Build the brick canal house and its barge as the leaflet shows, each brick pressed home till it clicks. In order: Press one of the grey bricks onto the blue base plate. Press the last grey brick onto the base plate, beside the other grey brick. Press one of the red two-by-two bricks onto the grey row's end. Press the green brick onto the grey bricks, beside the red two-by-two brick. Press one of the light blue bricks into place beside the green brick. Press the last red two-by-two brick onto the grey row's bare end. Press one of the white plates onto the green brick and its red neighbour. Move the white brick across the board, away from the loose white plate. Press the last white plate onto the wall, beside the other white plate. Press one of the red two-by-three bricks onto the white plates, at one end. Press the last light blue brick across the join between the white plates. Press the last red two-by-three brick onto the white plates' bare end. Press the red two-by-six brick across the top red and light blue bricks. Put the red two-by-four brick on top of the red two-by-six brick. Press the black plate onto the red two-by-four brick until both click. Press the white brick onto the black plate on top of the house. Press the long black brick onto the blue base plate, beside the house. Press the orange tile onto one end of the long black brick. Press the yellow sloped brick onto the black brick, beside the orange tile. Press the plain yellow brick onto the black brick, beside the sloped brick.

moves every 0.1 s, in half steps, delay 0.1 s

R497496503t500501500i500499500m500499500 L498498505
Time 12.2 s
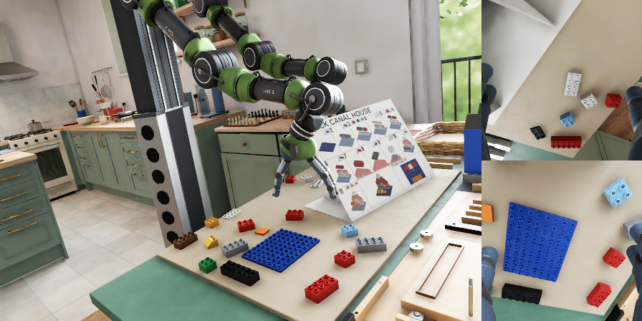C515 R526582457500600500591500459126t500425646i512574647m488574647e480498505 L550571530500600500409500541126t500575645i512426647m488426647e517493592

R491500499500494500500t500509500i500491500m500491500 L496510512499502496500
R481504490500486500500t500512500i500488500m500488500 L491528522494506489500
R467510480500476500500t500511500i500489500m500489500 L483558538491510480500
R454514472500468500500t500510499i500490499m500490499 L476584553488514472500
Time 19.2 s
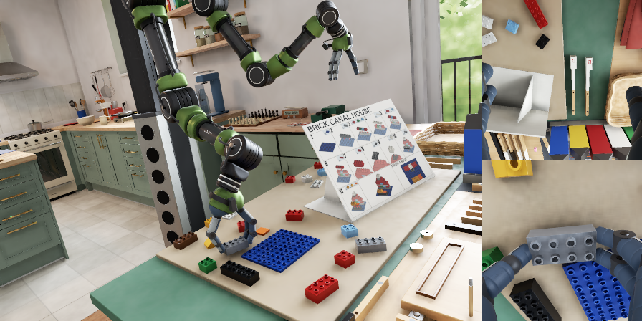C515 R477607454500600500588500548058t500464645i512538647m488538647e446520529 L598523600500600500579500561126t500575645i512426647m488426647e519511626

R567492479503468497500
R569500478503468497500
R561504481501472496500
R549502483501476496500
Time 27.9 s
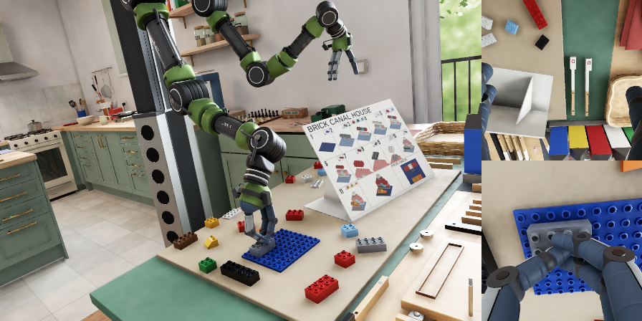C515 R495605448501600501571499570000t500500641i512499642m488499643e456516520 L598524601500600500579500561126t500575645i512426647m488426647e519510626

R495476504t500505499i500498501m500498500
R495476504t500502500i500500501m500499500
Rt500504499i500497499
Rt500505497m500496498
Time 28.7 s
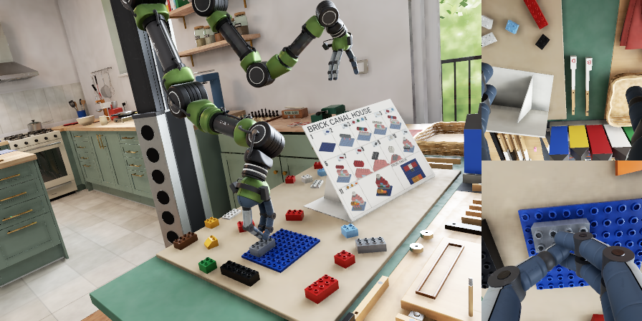C515 R495602448501600502571498570000t500499643i512502645m488502645e454517522 L598523600500600500579500561126t500575645i512426647m488426647e519511626

R499498503t500505498i500496498m500495498
Rt500498501i500501501m500501501
Rt500497501i500503501m500502501
hold
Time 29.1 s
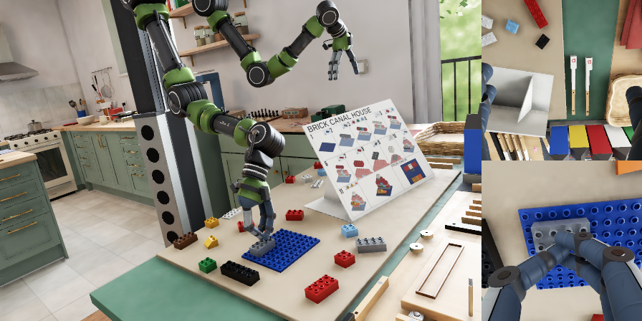C515 R495602448501600502571498570000t500498644i512502645m488503646e454517522 L598523600500600500579500561126t500575645i512426647m488426647e519511626

Rt500498500m500502500
hold
Rt500495501i500505501m500505501
Rt500483502i500516502m500516502
Rt500476502i500527502m500525502
Rt500473501m500525501
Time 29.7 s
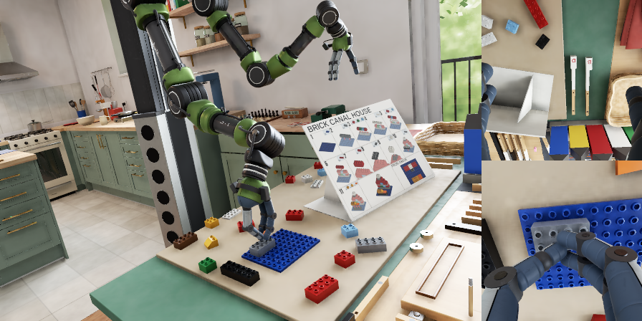C515 R495602448501600502571498570000t500493644i512507646m488508646e454517522 L598523600500600500579500561126t500575645i512426647m488426647e519511626

Rt500482500i500517500
Rt500491500
Rm500503499
Ri500501500
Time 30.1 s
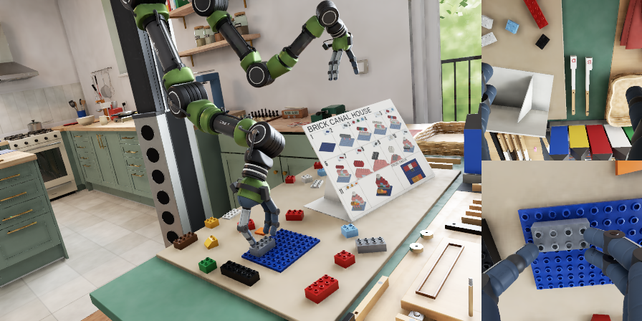C515 R495602448501600502571498570047t500467645i512531647m488531647e454517522 L598523600500600500579500561126t500575645i512426647m488426647e519511626

R499486503
R499466503
R499450503498500501500t500501500i500499500m500499500
R499442503496500501500
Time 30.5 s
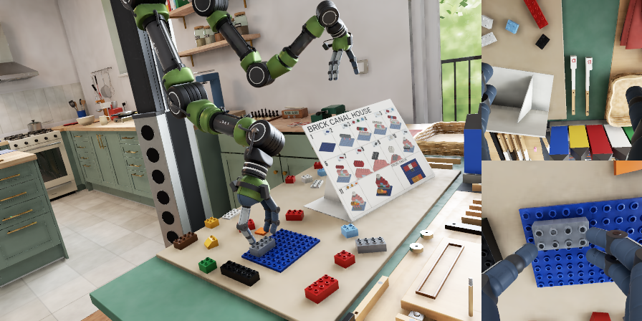C515 R495600448501600502571498570048t500467645i512532647m488532647e453518523 L598523600500600500579500561126t500575645i512426647m488426647e519511626

R499454503
R498472501
hold
hold
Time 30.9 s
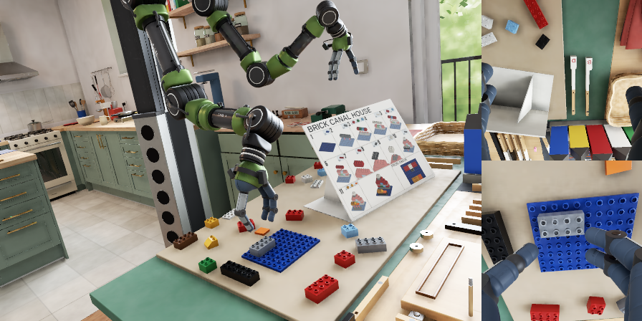C515 R495592448500600500571500570046t500468645i512531647m488531647e452518525 L598523600500600500579500561126t500575645i512426647m488426647e519511626

hold
R499498503 B501500499
B505498496
B514495489
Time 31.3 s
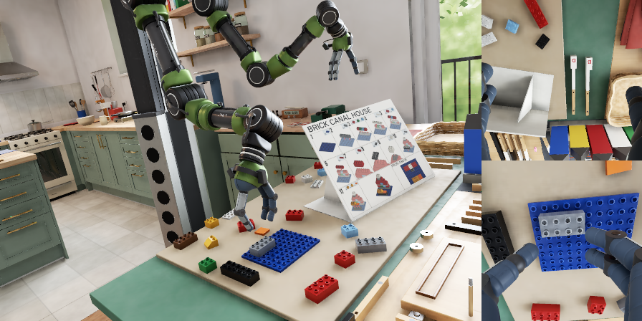C515 R495592448500600500571500570046t500468645i512531647m488531647e452518525 L598523599500600500579500561126t500575645i512426647m488426647e519511626

B524491481
B532487473
B539483468
B545481463
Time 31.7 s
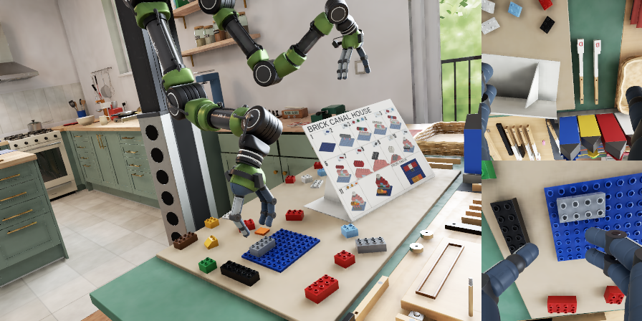C515 R493591437500600500576500566046t500468645i512531647m488531647e455518518 L605523582500600500583500556126t500575645i512426647m488426647e526510615

B549479459
B551478457
B552478457
B551479458
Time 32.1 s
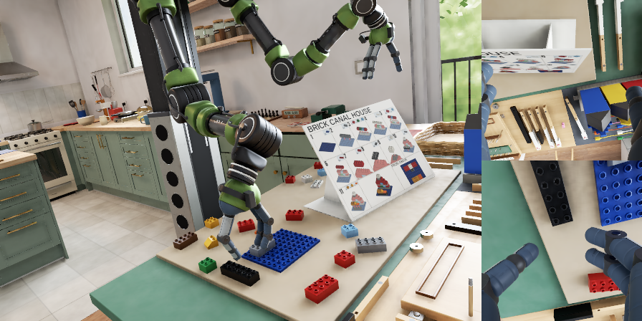C515 R487592414500600500583500556046t500468645i512531647m488531647e458518500 L617523544500600500589500546126t500575645i512426647m488426647e541511587

B548480460
B543482464
B537485469
B529488475
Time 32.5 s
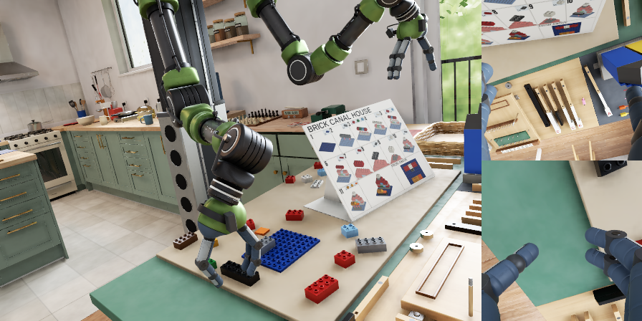C515 R479592393500600500589500546046t500468645i512531647m488531647e460519482 L623524507500600501594500535126t500575645i512426647m488426647e553511559

B521492482
B512496490
hold
hold
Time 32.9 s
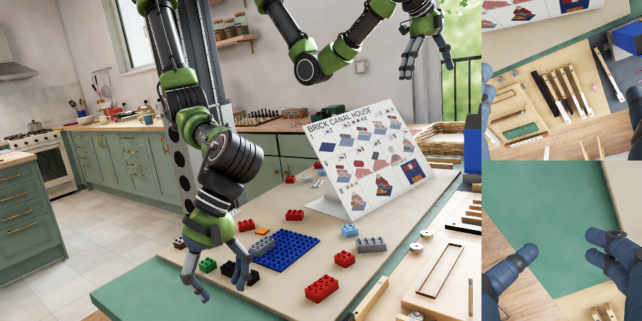C515 R475592385500600500591500542046t500468645i512531647m488531647e460519473 L623523493500600501595500531126t500575645i512426647m488426647e557511545

hold
hold
hold
hold
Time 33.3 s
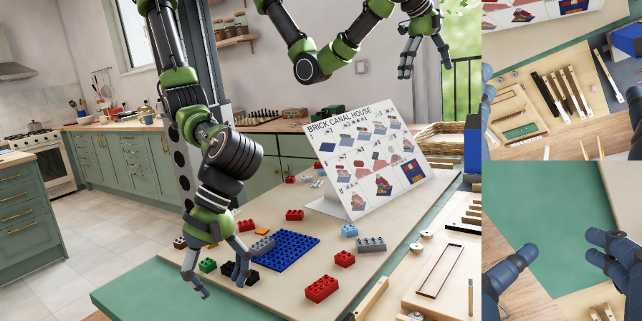C515 R475591387500600500591500542046t500468645i512531647m488531647e461519473 L623523494500600500595500531126t500575645i512426647m488426647e557511545

hold
hold
hold
R521498518500492500500
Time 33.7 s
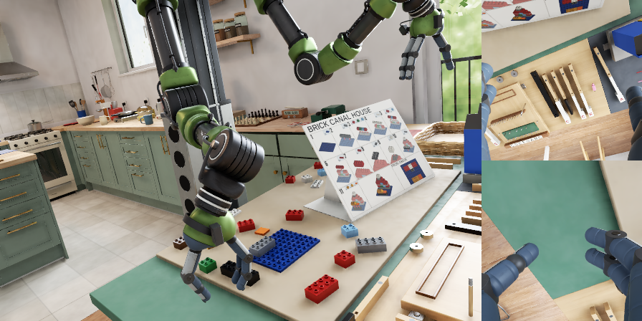C515 R475592386500600500591500542046t500468645i512531647m488531647e461518473 L624523493500600500595500531126t500575645i512426647m488426647e558511545

R547500530500482500500
R578502547500472500500
R596502557500466500500
R607502564500462500500
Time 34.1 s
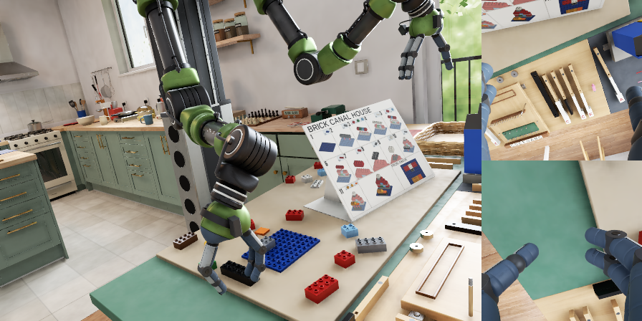C515 R484592391500600500585500552046t500468645i512531647m488531647e462519476 L623523494500600500595500531126t500575645i512426647m488426647e558511545

R609504568500460500500
R609504568499460498500
R609504568499460498500
R610504567501460497500
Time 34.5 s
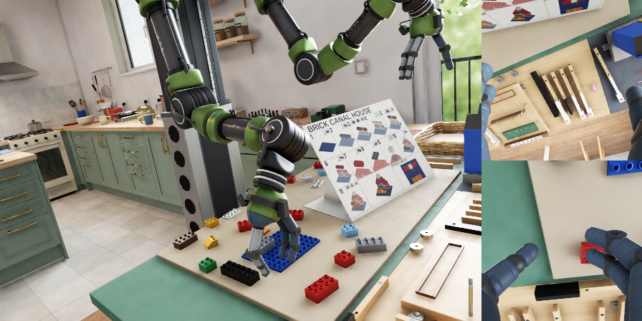C515 R503593403499600500570501571046t500468645i512531647m488531647e464520482 L624523494500600500595500531126t500575645i512426647m488426647e558511545

R610502565501460497500
R610504565502460499500
R608504566500460500500
R610504565499460498500
